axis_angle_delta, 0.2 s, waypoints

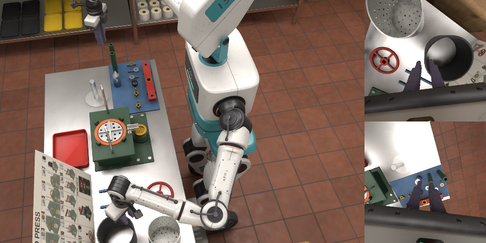R 460 -420 254, 0 0 -100, -48 -88 1, 19. L 462 372 110, 0 0 -100, 77 63 0, 22. Base. Camera 387 879 1409, -13 -56 -82, -98 22 1

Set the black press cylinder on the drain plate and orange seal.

right position: 0.0 0.0 0.0
left position: 0.0 0.0 -2.3; rotation: -0.78 -0.60 -0.21 0.1
